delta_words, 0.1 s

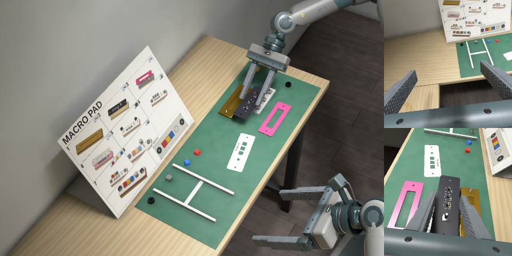R 131 1371 1269, -41 63 -65, -85 0 53, 47. L 131 1102 667, -72 58 37, 50 7 86, 128. Base. Camera 1423, -3 76 64, 100 4 0

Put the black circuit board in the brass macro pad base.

R right 4 down 4 away 7 tipaway 0 close 5 L right 0 tipaway 0 B500500500
